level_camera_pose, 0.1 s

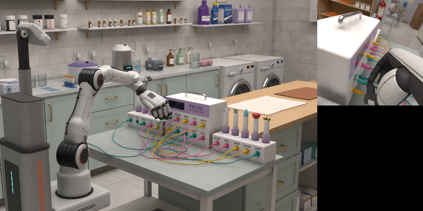R 32 627 2395, 30 93 22, 70 -5 -72, 0, tips 22 56 155, 26 76 157, 9 62 101, -14 57 90, -30 55 82. Base. Camera 746, 0 22 98, 100 0 0
R508657849530593522570495428000t500500500i500500500m500500500r500500500l500500500 B500500500

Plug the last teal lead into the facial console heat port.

R510657851530593522570494429000t503505498i501494497m500500496r500501496l501501498
